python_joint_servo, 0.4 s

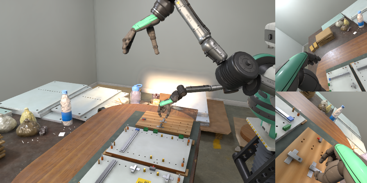R joints 16 56 -26 98 35 -57 38, 505 -370 254, 0 0 -100, 98 -19 0, 13, tips 15 27 124, 15 66 125, 7 44 75, -10 40 66, -21 39 60. L joints 107 15 -49 51 52 -103 25, 598 142 767, 0 0 -100, -100 0 0, 96, tips 15 12 123, 21 -106 124, 4 -106 125, -13 -107 122, -28 -104 102. Torso joints 410. Base. Camera 484 937 884, 15 -93 -33, -99 -16 2
right.servo_j([0.274, 0.985, -0.446, 1.708, 0.617, -0.994, 0.667])
right.gripper.move(0.013)
right.move_thumb(0.015, 0.027, 0.124)
right.move_index(0.015, 0.066, 0.125)
right.move_middle(0.007, 0.044, 0.075)
right.move_ring(-0.010, 0.040, 0.066)
right.move_little(-0.021, 0.039, 0.060)
left.servo_j([1.875, 0.253, -0.860, 0.887, 0.906, -1.791, 0.436])
left.gripper.move(0.096)
left.move_thumb(0.015, 0.012, 0.123)
left.move_index(0.021, -0.106, 0.124)
left.move_middle(0.004, -0.106, 0.125)
left.move_ring(-0.013, -0.107, 0.122)
left.move_little(-0.028, -0.104, 0.102)
torso.move(0.410)
base.move(0.000, 0.000, 0.000)

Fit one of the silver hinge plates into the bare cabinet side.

right.servo_j([0.271, 0.977, -0.451, 1.700, 0.596, -0.984, 0.671])
right.move_index(0.016, 0.066, 0.125)
right.move_middle(0.006, 0.044, 0.075)
right.move_little(-0.022, 0.039, 0.059)
left.servo_j([1.875, 0.253, -0.860, 0.885, 0.906, -1.791, 0.435])
